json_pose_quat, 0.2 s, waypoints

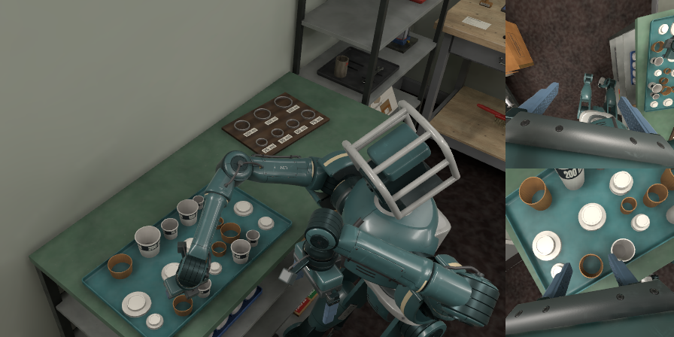R 552 -189 92, 3 -43 -90, -100 -7 1, 67. L 378 176 428, 0 0 -100, 0 -100 0, 110. Base. Camera 820 736 1422, -34 -66 -67, -90 44 2
{"right": {"position": [0.552, -0.189, 0.092], "rotation": [0.151, 0.715, -0.664, 0.159], "gripper": 0.067}, "left": {"position": [0.378, 0.176, 0.428], "rotation": [0.000, -1.000, 0.000, -0.001], "gripper": 0.110}, "base": [0.000, 0.000, 0.000]}

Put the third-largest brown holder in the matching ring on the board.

{"right": {"position": [0.558, -0.185, 0.090], "rotation": [0.148, 0.717, -0.662, 0.160]}, "left": {"position": [0.378, 0.176, 0.429]}}
